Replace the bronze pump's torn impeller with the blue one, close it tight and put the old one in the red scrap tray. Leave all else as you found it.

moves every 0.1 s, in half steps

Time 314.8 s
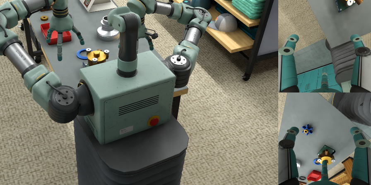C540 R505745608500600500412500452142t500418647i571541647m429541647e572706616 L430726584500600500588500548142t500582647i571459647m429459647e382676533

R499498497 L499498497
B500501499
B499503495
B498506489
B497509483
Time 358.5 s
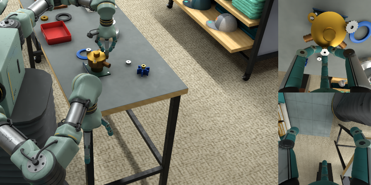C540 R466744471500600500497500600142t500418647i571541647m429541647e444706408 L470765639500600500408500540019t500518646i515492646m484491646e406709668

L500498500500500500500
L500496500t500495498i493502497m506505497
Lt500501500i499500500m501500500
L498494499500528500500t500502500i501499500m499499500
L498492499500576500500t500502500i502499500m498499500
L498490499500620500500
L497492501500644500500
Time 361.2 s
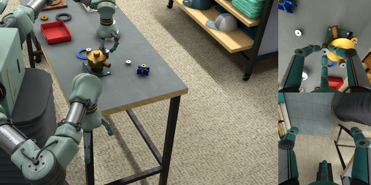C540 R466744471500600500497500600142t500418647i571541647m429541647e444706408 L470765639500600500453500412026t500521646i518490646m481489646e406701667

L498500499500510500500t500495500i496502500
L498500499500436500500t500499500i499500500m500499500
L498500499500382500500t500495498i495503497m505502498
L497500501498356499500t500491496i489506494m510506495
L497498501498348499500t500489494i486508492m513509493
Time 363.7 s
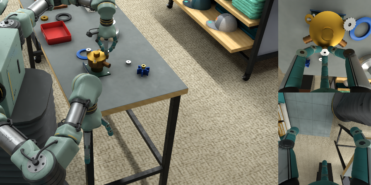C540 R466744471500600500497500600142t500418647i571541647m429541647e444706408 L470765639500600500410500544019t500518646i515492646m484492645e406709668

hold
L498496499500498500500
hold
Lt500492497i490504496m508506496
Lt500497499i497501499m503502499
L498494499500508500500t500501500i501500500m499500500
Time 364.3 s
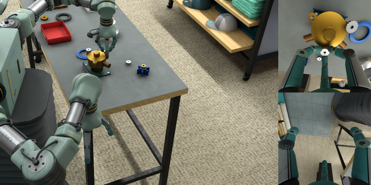C540 R467744471500600500497500600142t500418647i571541647m429541647e444706408 L470765639500600500408500540020t500518647i515492646m484491646e406709668

L498492499500550500500t500502500i502499500m498499500
L498492499500598500500
L498492499500634500500
L498494499500648500500
L498496499501652498500m501500500
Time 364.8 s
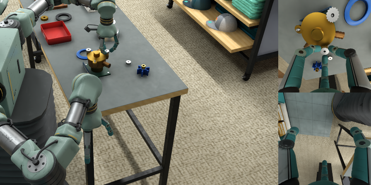C540 R467744471500600500497500600142t500418647i571541647m429541647e444706408 L471764639500600500452500588024t500521647i518490646m482490646e406708668

L497498498501654498500
L498498499501654498500e504486498
L498498499502654501500
L498496499502652501500
L498496499502652501500
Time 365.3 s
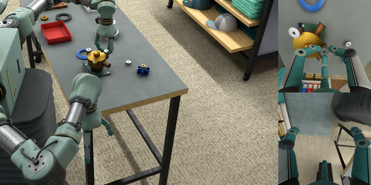C540 R466744471500600500497500600142t500418647i571541647m429541647e444706408 L471764639500600500557500582024t500520647i518490646m483490646e406706668

L498496499500654500500
L498498499500654500500
L497498498501654498500
L497498498501654498500
L498496499501654498500e501484498
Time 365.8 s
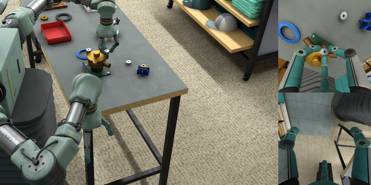C540 R466744471500600500497500600142t500418647i571541647m429541647e444706408 L470764639500600500599500485024t500520647i518490646m483490646e406705668

L498496499502654501500
L498496499502652501500
L498496499502652501500
L498498499500652500500
L498498499500654500500
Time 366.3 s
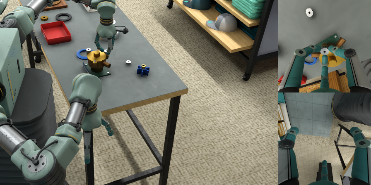C540 R467744471500600500497500600142t500418647i571541647m429541647e444706408 L471764639500600500540500408024t500520647i518490646m482490646e406702668

L498500499500654500500
L498500499500646500500t500496500i497501500m503501501
L498500499500604500500t500495500i496502500m499499501
L498500499500548500500t500497500
L498500499500470500500t500498499i498501499m504501499e503498499
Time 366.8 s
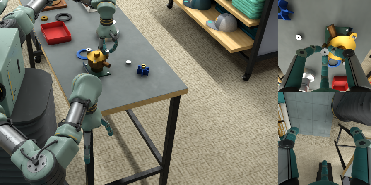C540 R466744471500600500497500600142t500418647i571541647m429541647e444706408 L471765639500600500445500416022t500519647i516491647m482490647e406701668

L497500501500406500500t500493496i494504496m509505496
L496500500500366500500t500489494i489507493m514508493
L497498501500352500500t500492496i491505495m509507495
L498498499500348500500t500492497i490505496
L498498499500346500500t500491496i489505495m509508495e505504499
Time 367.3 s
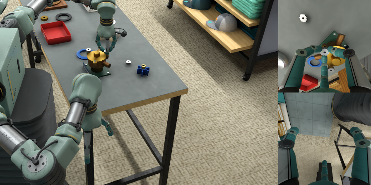C540 R467744471500600500497500600142t500418647i571541647m429541647e444706408 L471765639500600500527500404020t500518646i515492646m484490646e406703668

L498498499500346500500t500490495i488506494m511508494
L497498498500346500500i487507494m512509494
L497498498500346500500
L497496498500346500500t500490496
L498498499501348498500
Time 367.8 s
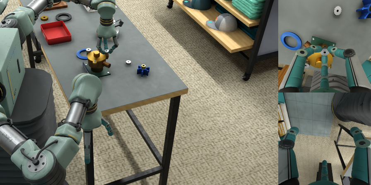C540 R467744471500600500497500600142t500418647i571541647m429541647e444706408 L470765639500600500598500482019t500518646i515492646m485491646e406704668

L498498499501348498500
L499498497500346500500e505504499
L499498497498346499500
L499498497498346499500
L498498499498346499500i487507493m510509494
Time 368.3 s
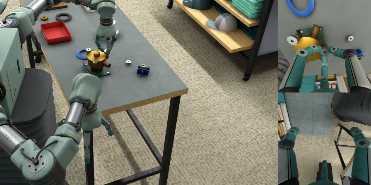C540 R466744471500600500497500600142t500418647i571541647m429541647e444706408 L470765639500600500560500580019t500518646i516492646m485491646e406706668

L498498499500346500500
L498498499500346500500
L500498500500348500500
L500498500500348500500e505508499
L500494500498346499500
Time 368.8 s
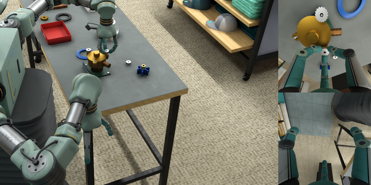C540 R466744471500600500497500600142t500418647i571541647m429541647e444706408 L470765639500600500465500594019t500518646i515492646m484491646e406709668

L498490499500354500500
L498490499500396500500
L498492499500444500500
hold
hold
